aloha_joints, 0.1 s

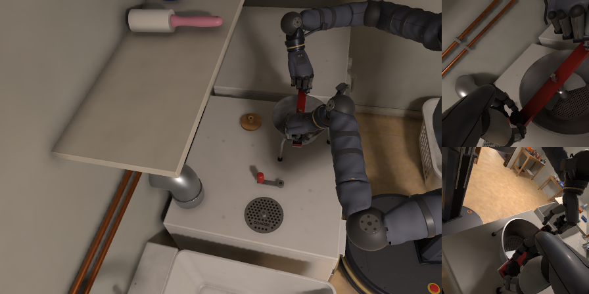R joints 59 58 -51 91 111 -95 -75, 478 -286 1016, 0 0 -100, -28 96 0, 20, tips 15 22 124, 15 69 125, 6 43 74, -10 40 66, -21 39 59. L joints 76 16 -80 106 45 -83 65, 508 -66 1016, 1 0 -100, -92 38 -1, 14, tips 15 -28 124, 15 -69 126, 6 -43 74, -10 -40 66, -22 -39 59. Torso joints 737. Base. Camera 591 599 1915, 15 -57 -81, -99 -7 -13
[1.334, 0.272, -1.398, 1.845, 0.787, -1.452, 1.131, 0.14, 0.015, -0.028, 0.124, 0.015, -0.069, 0.126, 0.006, -0.043, 0.074, -0.010, -0.040, 0.066, -0.022, -0.039, 0.059, 1.036, 1.006, -0.886, 1.580, 1.930, -1.649, -1.313, 0.20, 0.015, 0.022, 0.124, 0.015, 0.069, 0.125, 0.006, 0.043, 0.074, -0.010, 0.040, 0.066, -0.021, 0.039, 0.059, 0.737, 0.000, 0.000, 0.000]

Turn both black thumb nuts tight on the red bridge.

[1.334, 0.271, -1.398, 1.844, 0.788, -1.452, 1.130, 0.11, 0.015, -0.032, 0.124, 0.015, -0.070, 0.126, 0.006, -0.043, 0.074, -0.010, -0.040, 0.066, -0.021, -0.039, 0.060, 1.036, 1.006, -0.887, 1.580, 1.929, -1.649, -1.313, 0.19, 0.015, 0.021, 0.124, 0.015, 0.065, 0.125, 0.006, 0.043, 0.074, -0.010, 0.040, 0.066, -0.021, 0.039, 0.059, 0.737, 0.000, 0.000, 0.000]
